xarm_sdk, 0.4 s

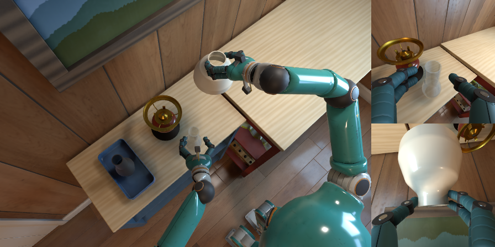R 661 -122 451, 81 -6 -59, 8 100 0, 54, tips 0 -36 145, 12 35 146, -12 35 147. L 561 59 208, 69 -52 -50, -60 -80 0, 61, tips 0 40 146, 12 -39 147, -12 -39 147. Base. Camera 374 279 1147, 26 -24 -93, -67 -74 0
right.set_servo_cartesian([660.7, -121.7, 450.7, 179.7, 54.0, 175.3])
right.set_gripper_position(364)
right.move_thumb(0.0, -36.0, 145.2)
right.move_index(11.5, 35.1, 146.4)
right.move_middle(-11.5, 35.2, 146.8)
left.set_servo_cartesian([561.3, 58.5, 207.8, 180.0, -59.8, -36.8])
left.set_gripper_position(412)
left.move_thumb(0.0, 39.7, 145.7)
left.move_index(11.5, -38.5, 146.6)
left.move_middle(-11.5, -38.6, 146.7)
base.move(0.0, 0.0, 0.0)

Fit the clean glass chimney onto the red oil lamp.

right.set_servo_cartesian([660.4, -121.6, 451.4, 179.7, 54.1, 175.3])
right.set_gripper_position(267)
right.move_thumb(0.0, -24.5, 143.2)
right.move_index(11.5, 27.0, 145.3)
right.move_middle(-11.5, 25.9, 145.4)
left.set_servo_cartesian([586.1, 39.3, 172.3, 180.9, -60.4, -37.6])
left.set_gripper_position(354)
left.move_thumb(0.0, 32.9, 145.5)
left.move_index(11.5, -33.3, 146.5)
left.move_middle(-11.5, -33.3, 146.5)
base.move(0.1, 0.0, 0.0)
